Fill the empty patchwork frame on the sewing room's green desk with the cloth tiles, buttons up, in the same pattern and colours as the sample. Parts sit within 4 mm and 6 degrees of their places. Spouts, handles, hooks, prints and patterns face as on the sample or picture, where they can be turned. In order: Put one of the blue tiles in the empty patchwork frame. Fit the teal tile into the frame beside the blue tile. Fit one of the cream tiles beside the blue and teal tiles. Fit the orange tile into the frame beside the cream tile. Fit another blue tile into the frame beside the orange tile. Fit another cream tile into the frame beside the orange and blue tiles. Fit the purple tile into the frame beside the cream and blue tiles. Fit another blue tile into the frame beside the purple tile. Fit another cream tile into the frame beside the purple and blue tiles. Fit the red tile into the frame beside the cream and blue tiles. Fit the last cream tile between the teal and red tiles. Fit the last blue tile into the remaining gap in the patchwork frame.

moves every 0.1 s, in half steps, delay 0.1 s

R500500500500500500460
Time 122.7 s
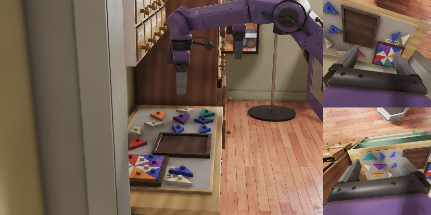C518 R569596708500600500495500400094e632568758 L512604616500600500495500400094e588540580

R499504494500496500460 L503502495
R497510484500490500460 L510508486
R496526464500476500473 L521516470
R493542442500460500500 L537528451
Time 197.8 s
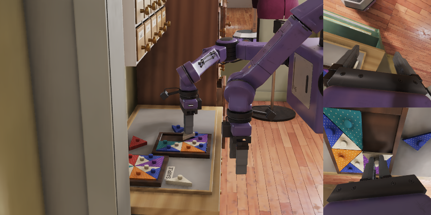C518 R519655652500600500486500599015e561592724 L549640547500600500504500400094e608525542

R500510500
R500512500500500502500
R502512500
R502512500
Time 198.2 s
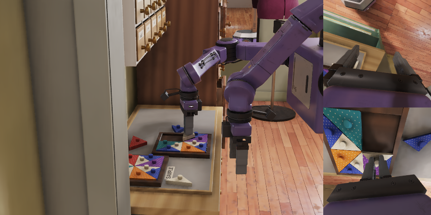C518 R519657652499600499486501599015e561593725 L549640547500600500504500400094e608525542

R502512502
R502512502
R502510500
R502510500
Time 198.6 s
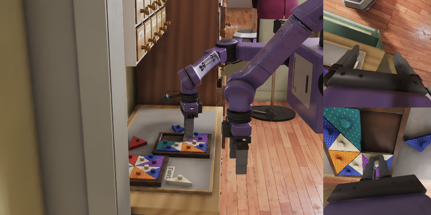C518 R519659652499600499486500599015e561594725 L549640547500600500504500400094e608525542

hold
hold
hold
R500498500500500500510
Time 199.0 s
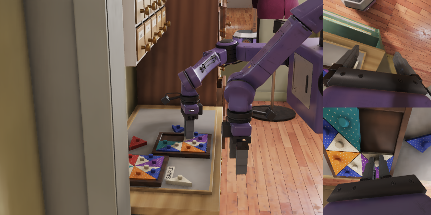C518 R519660652499600499486500599015e561594725 L549640547500600500504500400094e608525542

R500498500500500500507
R500496500
R500492500
R500482500
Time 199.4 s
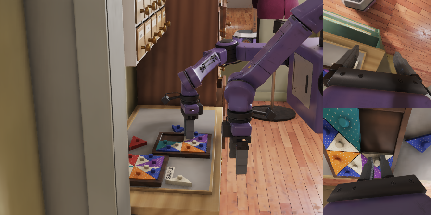C518 R519660652499600499486500599022e561594725 L549640547500600500504500400094e608525542

R498474500
R490472499500500502500
R474476496500500504506e495494492
R447484494499502510500e491504483
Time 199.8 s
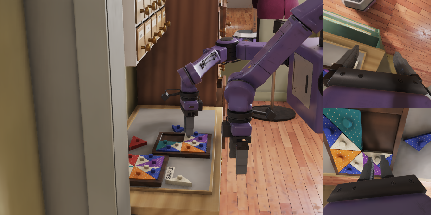C518 R519656652498600499486500599022e561592725 L549640547500600500504500400094e608525542

R419492490497502514500e486510473
R387496488497502520500e481516459
R363498486496500526500
R350498485496500528500
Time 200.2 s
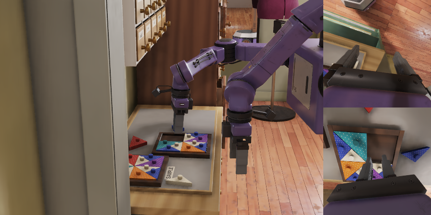C518 R506654650491600498486500599028e559593720 L549640547500600500504500400094e608525542

R352498485496502530500e477512436
R373496487498502526500e481514437
R397496490498502522500e486514445
R429502493499500516500
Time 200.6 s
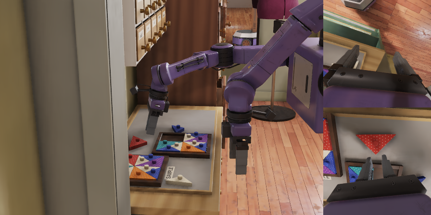C518 R481654648475597496487500599028e554596709 L549640547500600500504500400094e608525542

R456508495499500512500
R478510498
hold
hold
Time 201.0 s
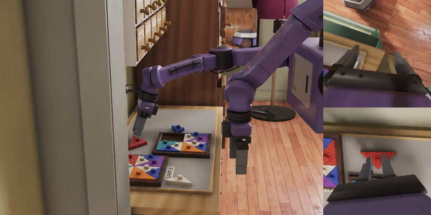C518 R471655647468595496487500599028e553597702 L549640547500600500504500400094e608525542

hold
R500514502
R498528502
R498534500
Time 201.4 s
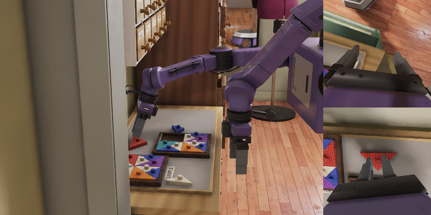C518 R471656647468595496488500599028e553597702 L549640547500600500504500400094e608525542

R498528500
R500516500
hold
hold
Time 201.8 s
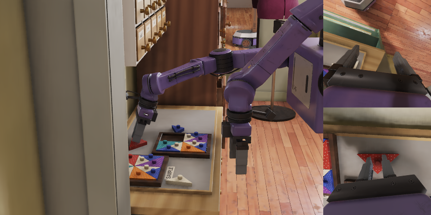C518 R470661647468595496488500599028e553599702 L549640547500600500504500400094e608525542

R502500500500498500486
hold
R500500500
hold
hold
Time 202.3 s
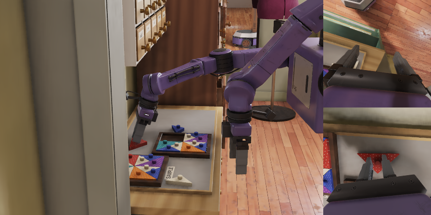C518 R471661647468595496487500599028e553599702 L549640547500600500504500400094e608525542

hold
R500500500500500500497
hold
hold
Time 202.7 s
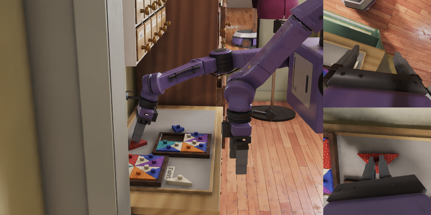C518 R470661647468595496487500599015e553599702 L549640547500600500504500400094e608525542

R500482500500500500508
R502464500e503488510
R512450503500494500500e506484526
R529450508500484500500e511486545
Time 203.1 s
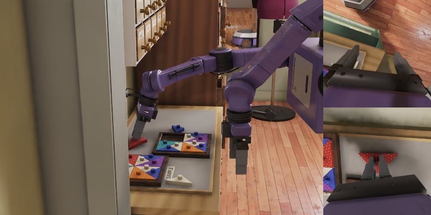C518 R471657647468595495487500599015e553598702 L549640547500600500504500400094e608525542

R559454516500468500500e520484575
R588462522500454500500e534488600
R619478531500436498500e549500617
R639490536500424498500e565510623
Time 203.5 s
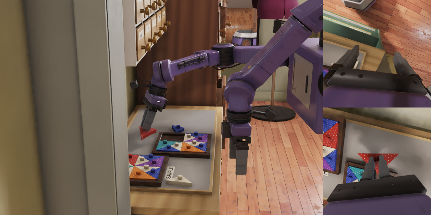C518 R482649650468594489466500594015e556596714 L549640547500600500504500400094e608525542

R635498534500426498500e564512604
R614502528500438498500e556510578
R577506516500456496500
R547512511500472496500
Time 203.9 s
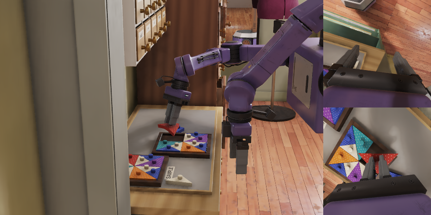C518 R504648655475594477431499572015e567597733 L549640547500600500504500400094e608525542

R522520504
R510522501
R504518500
hold
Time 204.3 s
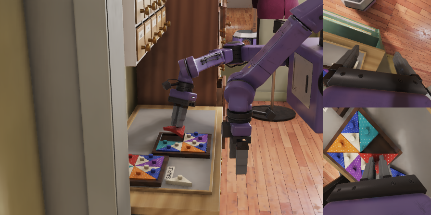C518 R508651656479594475425501566015e571599737 L549640547500600500504500400094e608525542

R500502500
hold
hold
R498502502
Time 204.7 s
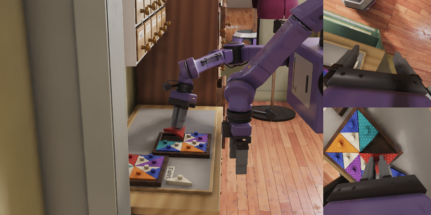C518 R508652656479594475425501566015e571599737 L549640547500600500504500400094e608525542

R498508500502498502500
R498512500
R500512500
R500512500
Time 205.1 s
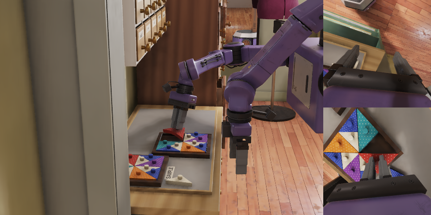C518 R508653656478595476424500566015e570599737 L549640547500600500504500400094e608525542

R500512500
R500514500
R500514500
R500514500
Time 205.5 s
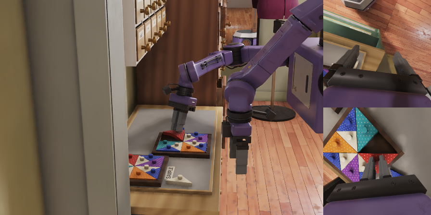C518 R508656656478595476424499566015e570600737 L549640547500600500504500400094e608525542

R500512500
R500512500
R500512500
R502510500
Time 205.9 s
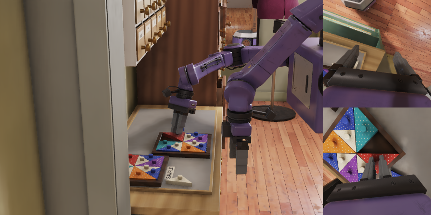C518 R508658656478595476424499566015e570601737 L549640547500600500504500400094e608525542

hold
hold
R500500500502500500510
R500500500502500500507
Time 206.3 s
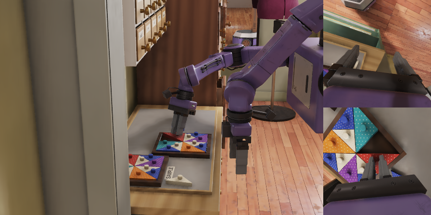C518 R508659656478594476424499566015e571601737 L549640547500600500504500400094e608525542

R500496500
R500492500
R500482500
R500474498e500500500
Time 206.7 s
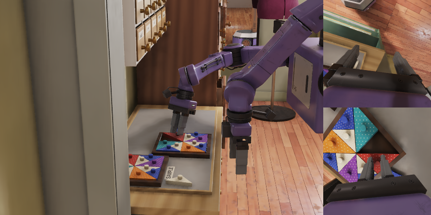C518 R508658656478595476424499566022e570601736 L549640547500600500504500400094e608525542

R501474490e498498498
R500478474498500500506
R500486448
R500494420496502502500
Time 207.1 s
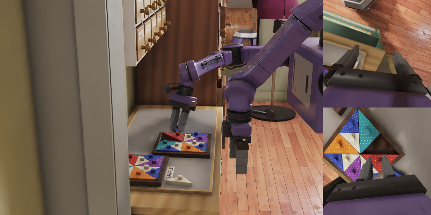C518 R508654654478594476425499566028e570600736 L549640547500600500504500400094e608525542

R502498390e453508431
R500498368496504504500
R501498354494502504500
R501498350494504506500e452506389
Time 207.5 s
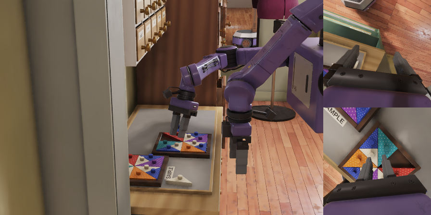C518 R508653634477594474426500567028e562600724 L549640547500600500504500400094e608525542

R503498349494502506500e459506383
R503498349494504506500e469508380
R501498350492502507500e477502373
R501498350492504507500e486502367
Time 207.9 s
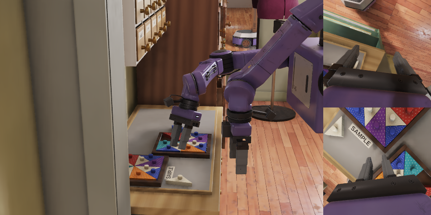C518 R508653607473592472427499568028e554601704 L549640547500600500504500400094e608525542

R501498352e498500364
R501498356494502506500e510504367
R501498376494502504500
R501500400494502504500
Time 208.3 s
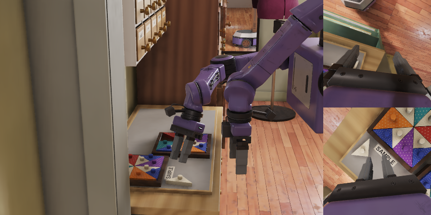C518 R509653581470591470428499569028e553601679 L549640547500600500504500400094e608525542

R499504434
R499510458
R499508482498500502500
hold
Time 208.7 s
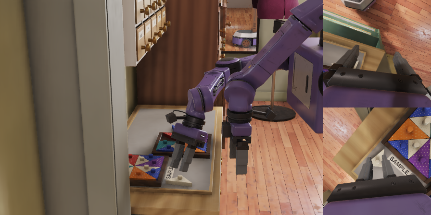C518 R509654569469590469428500570028e556601665 L549640547500600500504500400094e608525542

R500500500
hold
hold
R498514500498500500500
R498528500e504522502
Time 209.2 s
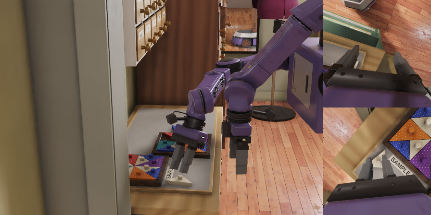C518 R509654568469589468428500570028e556601664 L549640547500600500504500400094e608525542

R498534500
R500528500
hold
hold
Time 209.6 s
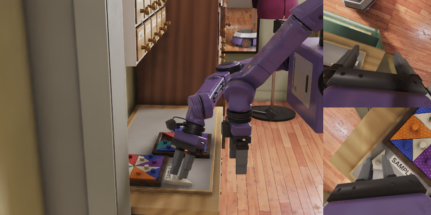C518 R508659568469589467428500570028e557604664 L549640547500600500504500400094e608525542

R500500500
R500500500500500502485
hold
hold
